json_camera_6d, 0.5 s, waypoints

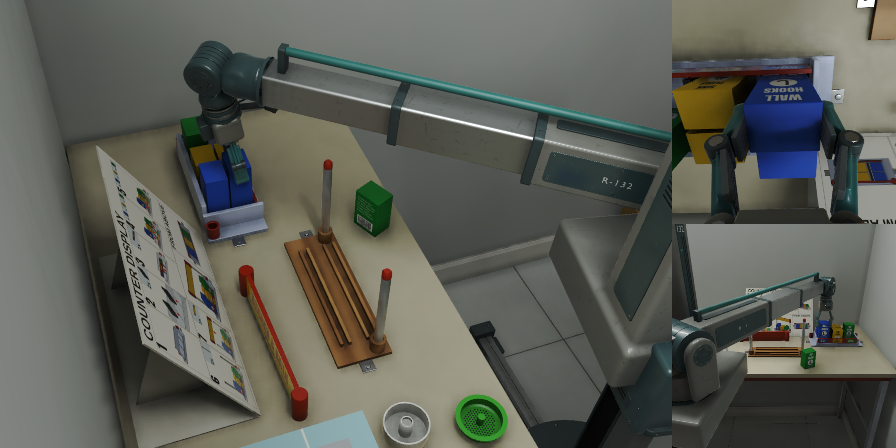R -189 -112 1485, 10 66 75, 35 68 -65, 57. Base. Camera 1963, 4 -70 -71
{"arm": {"position": [-0.189, -0.112, 1.485], "rotation": [0.932, -0.326, 0.159, 0.348, 0.679, -0.646], "gripper": 0.057}, "base": [0.000, 0.000, 0.000]}

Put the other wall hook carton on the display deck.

{"arm": {"position": [-0.189, -0.101, 1.496], "rotation": [0.932, -0.325, 0.160, 0.348, 0.679, -0.646], "gripper": 0.055}, "base": [0.000, 0.000, 0.000]}
